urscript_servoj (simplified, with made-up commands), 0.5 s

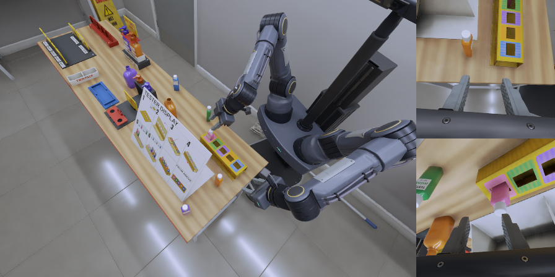R joints -18 27 13 96 -54 64 67, 518 -114 141, 41 -23 -88, 26 96 -13, 46. L joints 2 23 -8 80 19 73 90, 521 214 168, 12 -55 -82, -97 -25 2, 46. Torso joints 413. Base. Camera 782 329 841, -25 -46 -85, -91 41 5
right: servoj([-0.3197, 0.4693, 0.2300, 1.6731, -0.9421, 1.1100, 1.1627])
right: rq_move(149)
left: servoj([0.0328, 0.3999, -0.1342, 1.3988, 0.3241, 1.2711, 1.5697])
left: rq_move(149)
set_torso([0.413])
set_base([0.000, 0.000, 0.0000])

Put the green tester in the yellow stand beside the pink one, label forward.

right: servoj([-0.0896, 0.3590, 0.3293, 1.5695, -0.6782, 1.2580, 0.3542])
left: servoj([-0.1731, 0.6108, -0.2856, 1.1578, 0.2563, 0.9965, 2.2079])
set_base([0.000, 0.000, 0.0003])
